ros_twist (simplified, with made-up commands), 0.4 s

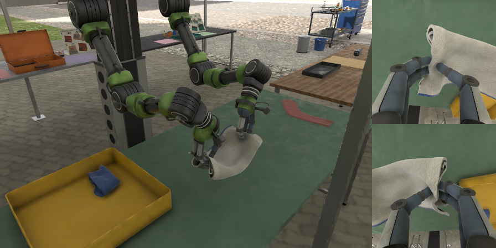R 678 -178 197, 1 7 -100, -12 -99 -7, 1, tips 0 -9 142, 12 8 144, -12 10 144. L 669 30 197, 2 -7 -100, 22 -97 7, 8, tips 0 13 142, 12 -12 144, -12 -13 145. Base. Camera 1155 -709 705, -65 60 -47, 69 73 -3

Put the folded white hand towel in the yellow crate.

right_twist: {linear: {x: 0.002, y: 0.007, z: 0.000}, angular: {x: -0.01, y: 0.00, z: 0.00}}
right_gripper: {position: 0.000}
right_thumb: {thumb_x: 0.000, thumb_y: 0.000, thumb_z: 0.000}
right_index: {index_x: 0.000, index_y: 0.000, index_z: 0.000}
right_middle: {middle_x: 0.000, middle_y: 0.000, middle_z: 0.000}
left_twist: {linear: {x: 0.002, y: 0.007, z: 0.000}, angular: {x: -0.01, y: 0.00, z: 0.00}}
left_gripper: {position: 0.000}
left_thumb: {thumb_x: 0.000, thumb_y: 0.000, thumb_z: 0.000}
left_index: {index_x: 0.000, index_y: 0.000, index_z: 0.000}
left_middle: {middle_x: 0.000, middle_y: 0.000, middle_z: 0.000}
cmd_vel: {linear: {x: -0.016, y: -0.041}, angular: {z: 0.000}}
